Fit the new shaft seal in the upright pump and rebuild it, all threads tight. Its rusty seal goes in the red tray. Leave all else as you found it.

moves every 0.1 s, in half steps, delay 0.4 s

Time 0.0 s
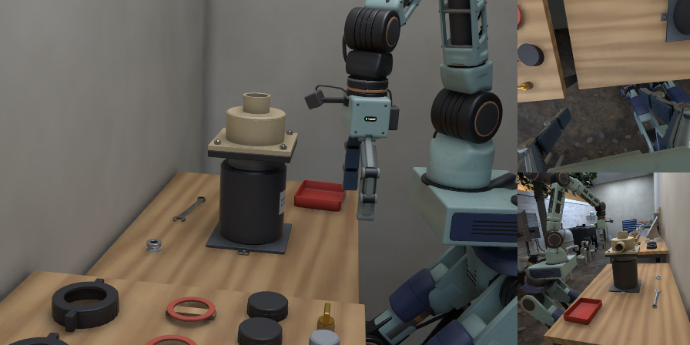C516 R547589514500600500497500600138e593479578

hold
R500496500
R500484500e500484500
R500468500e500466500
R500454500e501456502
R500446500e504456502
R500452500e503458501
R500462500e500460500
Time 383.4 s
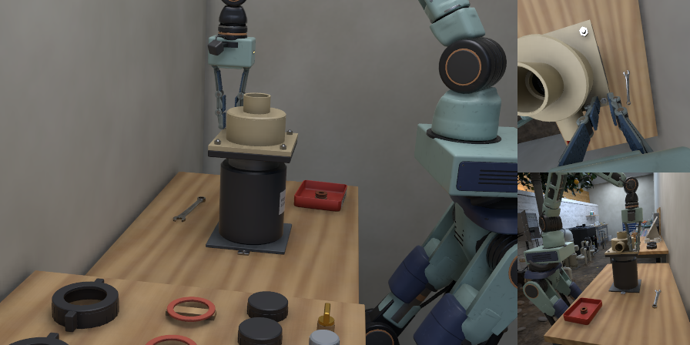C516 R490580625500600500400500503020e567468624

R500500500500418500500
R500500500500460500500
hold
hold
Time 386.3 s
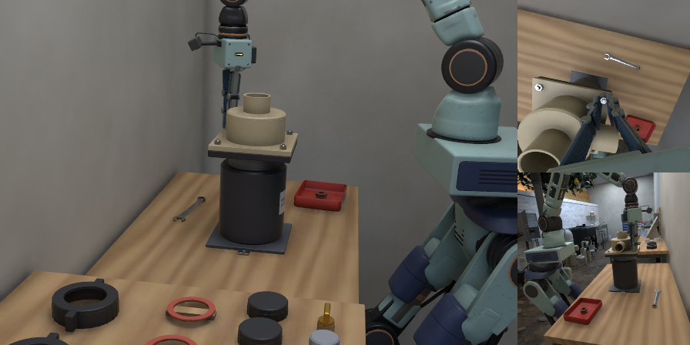C516 R490580625499600500477500597012e566466615

R501500502500604500500
R501500502500604500500
R501500502500606500500
R501500502500604500500
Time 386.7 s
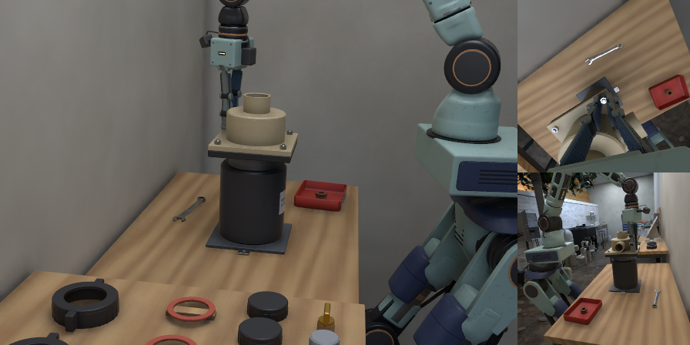C516 R490581625499600500552501585012e564466609

R501500502500604500500
R501500502500596500510
R501500502500560500508
hold
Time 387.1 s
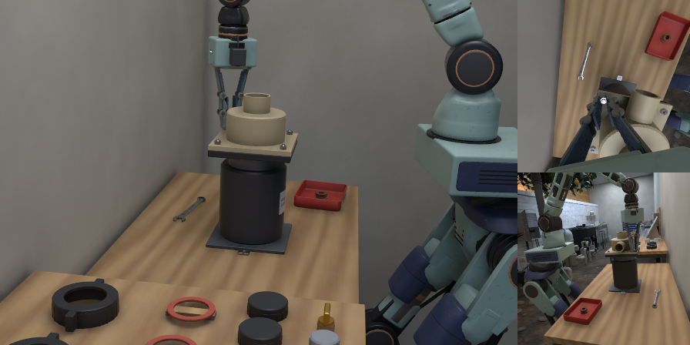C516 R490581625499600500597501523012e563466605

hold
R499500498500492500500
R499500498500458500500
R500500500500420500500
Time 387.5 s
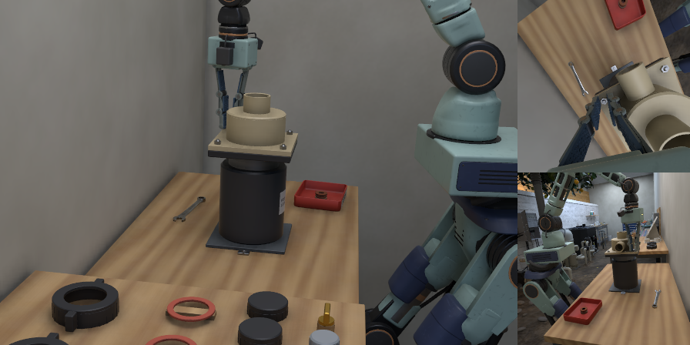C516 R490581625499600500591501459021e562466601

R500500500500402500500
R500500500500400500500
R500500500500400500500
R500500500500398500500
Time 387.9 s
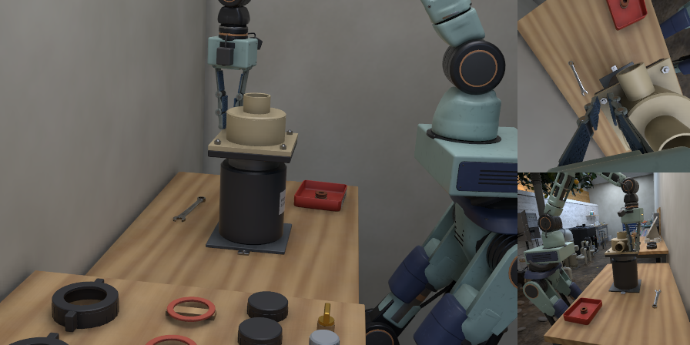C516 R490581625499600500596501470020e562466601

R500500500500396500500
R500500500500398500500
R500500500500398500500e506502529
R500500500500400500500
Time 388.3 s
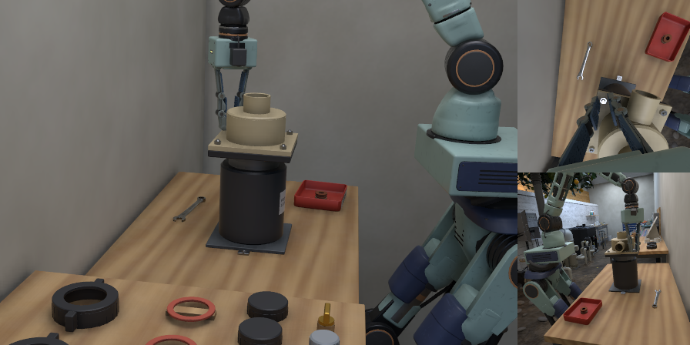C516 R490581625499600500590501543020e564466606

R501500502500398500500
R500500500500400500500
R500500500500398500500
R500500500500398500500
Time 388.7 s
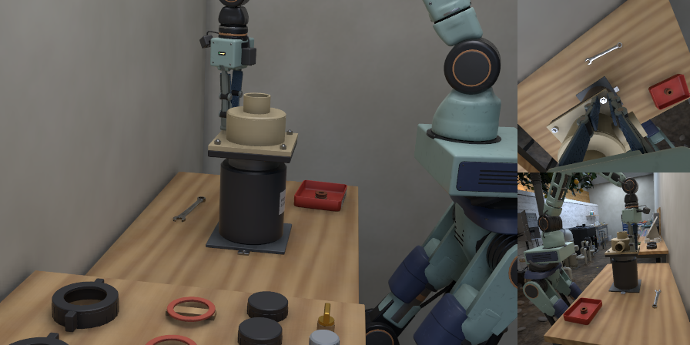C516 R490581625499600500535501593020e565466611

R500502500500398500500
R500502500500400500500
R500500500500400500500
R499498498501398502500
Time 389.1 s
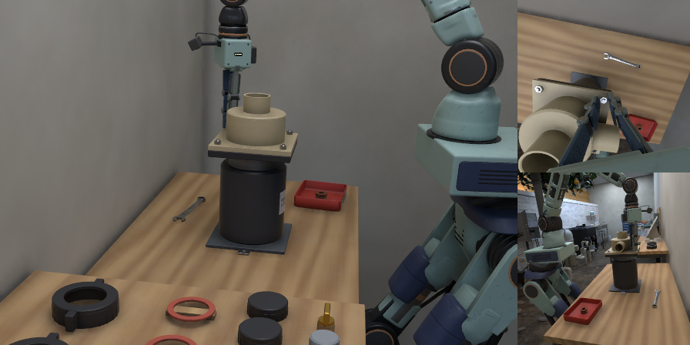C516 R490580625499600500461500592020e566466616

R500500500500400500500
R500502500500398500500e504510535
R500502500500398500500
R500500500500406500500
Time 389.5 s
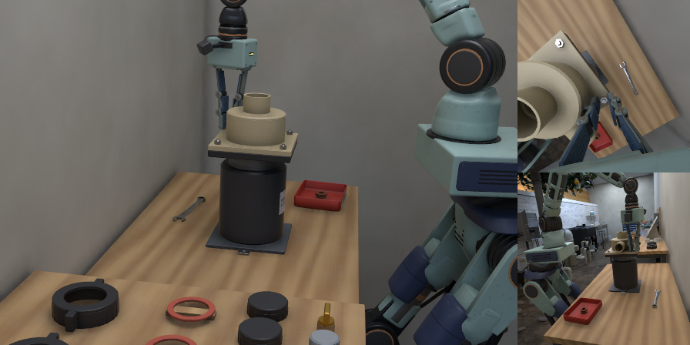C516 R490581625500600500408500539020e567468621

R499500498500442500500
R500500500
hold
hold
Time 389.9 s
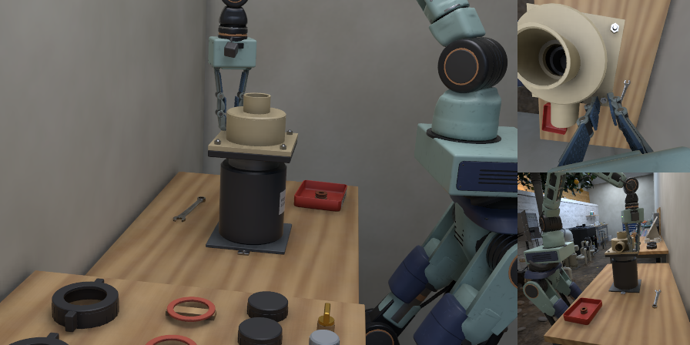C516 R490581625499600500406499465020e568469628

R500500500500500500480
hold
hold
hold
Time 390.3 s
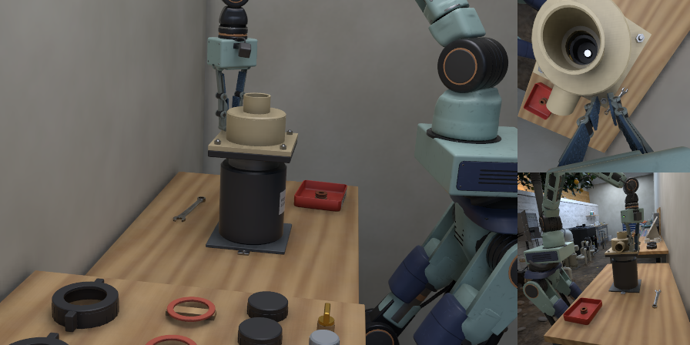C516 R490581625499600500419499442020e568470630

R501500502500508500500
R501500502500546500500
R501500502500584500500
R501500502500602500500
